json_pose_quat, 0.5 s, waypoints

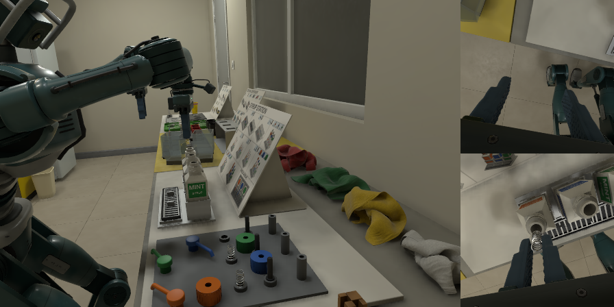R 444 25 212, 1 0 -100, -33 -94 0, 14. L 344 286 252, 1 0 -100, -18 -98 0, 65. Base. Camera 241 -903 392, 33 91 -26, 93 -36 -5
{"right": {"position": [0.444, 0.025, 0.212], "rotation": [0.001, -0.986, 0.166, -0.003], "gripper": 0.014}, "left": {"position": [0.344, 0.286, 0.252], "rotation": [0.001, 0.996, -0.088, 0.003], "gripper": 0.065}, "base": [0.000, 0.000, 0.000]}

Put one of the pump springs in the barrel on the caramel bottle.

{"right": {"position": [0.448, 0.023, 0.198], "gripper": 0.012}}
